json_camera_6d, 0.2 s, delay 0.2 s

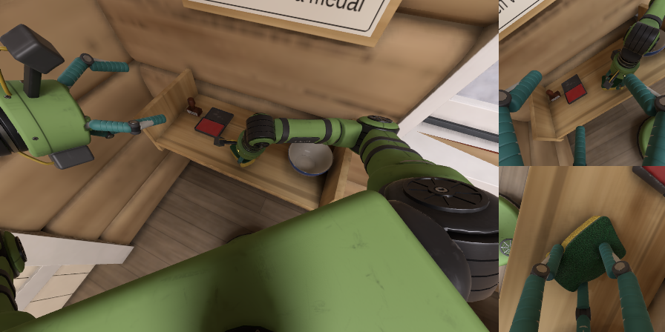R -18 -44 616, -19 16 97, -47 -88 5, 52. L -184 -106 294, 55 -40 73, 81 50 -33, 102. Camera 546, 0 -48 -88
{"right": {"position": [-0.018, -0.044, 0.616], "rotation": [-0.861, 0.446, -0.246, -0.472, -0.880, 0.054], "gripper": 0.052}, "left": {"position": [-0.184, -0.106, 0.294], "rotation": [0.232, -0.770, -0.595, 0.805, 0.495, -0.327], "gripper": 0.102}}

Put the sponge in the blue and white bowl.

{"right": {"position": [0.010, -0.071, 0.632], "rotation": [-0.860, 0.446, -0.249, -0.472, -0.880, 0.054], "gripper": 0.050}, "left": {"position": [-0.184, -0.106, 0.294], "rotation": [0.231, -0.770, -0.595, 0.805, 0.495, -0.327], "gripper": 0.102}}
